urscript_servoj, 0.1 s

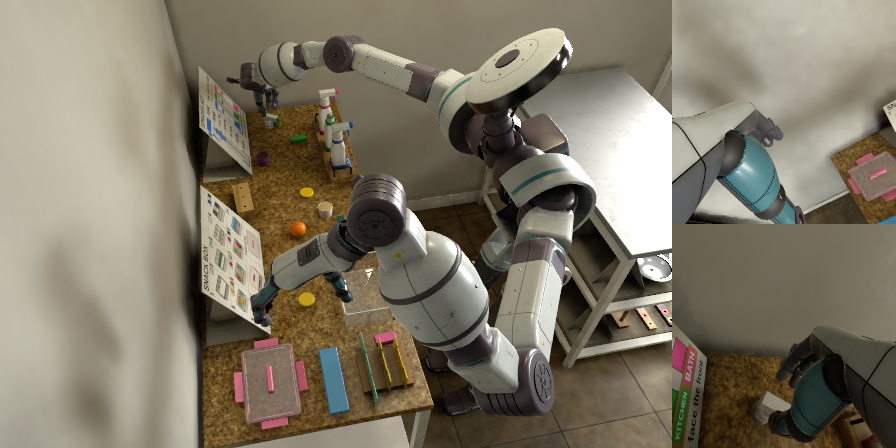R joints -59 128 14 38 -66 66 -73, 621 -942 91, 0 0 -100, -57 -82 0, 44, tips 21 26 153, 34 90 155, 9 91 154. L joints 108 58 -34 96 71 -112 24, 663 447 634, 0 0 -100, -100 0 0, 119, tips 21 14 152, 30 -130 154, 6 -130 154. Torso joints 495. Base. Camera 703 980 1398, -12 -67 -73, -98 21 -3
servoj([-1.0352, 2.2415, 0.2390, 0.6636, -1.1452, 1.1494, -1.2747]) # right
rq_move(160) # right
set_thumb([0.021, 0.026, 0.153]) # right
set_index([0.034, 0.090, 0.155]) # right
set_middle([0.009, 0.091, 0.154]) # right
servoj([1.8880, 1.0129, -0.5942, 1.6718, 1.2394, -1.9466, 0.4202]) # left
rq_move(0) # left
set_thumb([0.021, 0.014, 0.152]) # left
set_index([0.030, -0.130, 0.154]) # left
set_middle([0.006, -0.130, 0.154]) # left
set_torso([0.495])
set_base([0.000, 0.000, 0.0000])

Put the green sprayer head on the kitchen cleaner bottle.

servoj([-1.0798, 2.2520, 0.2476, 0.6486, -1.1364, 1.1249, -1.2659]) # right
rq_move(161) # right
set_base([0.000, 0.000, 0.0001])
